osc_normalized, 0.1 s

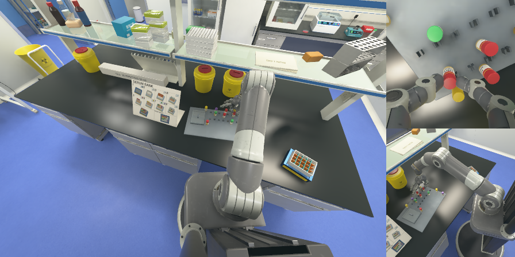R 706 -222 73, 4 4 -100, 67 74 6, 16, tips 0 -22 175, 30 119 162, 0 17 178, -30 119 162. Base. Camera 12 154 891, 55 -2 -83, -4 -100 0

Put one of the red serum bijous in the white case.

[-0.004, -0.001, 0.115, 0.000, 0.000, 0.000, 0.99, 0.000, 0.000, 0.000, 0.000, -0.020, 0.018, 0.000, 0.000, 0.000, 0.000, -0.016, 0.014, 0.000, 0.000, 0.000]
